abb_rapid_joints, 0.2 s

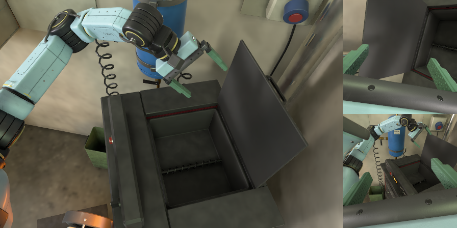R joints 89 37 -22 117 -63 71 -5, 280 -74 1641, 7 97 -23, 96 -1 27, 110. L joints 137 74 -107 101 -96 73 -46, 506 443 1484, 75 3 -66, -63 -27 -73, 110. Torso joints 509. Camera 471 -1 1941, -5 57 -82, 98 18 6
T_ROB_R: MoveAbsJ [89.2,37.2,-22.2,116.8,-63.2,71.3,-4.8], vmax, fine, tool0;
T_ROB_R: g_MoveTo 110.0;
T_ROB_L: MoveAbsJ [136.8,74.1,-106.8,101.0,-95.8,72.8,-46.0], vmax, fine, tool0;
T_ROB_L: g_MoveTo 110.0;
Set_torso [509.0];

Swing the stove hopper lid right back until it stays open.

Stop;
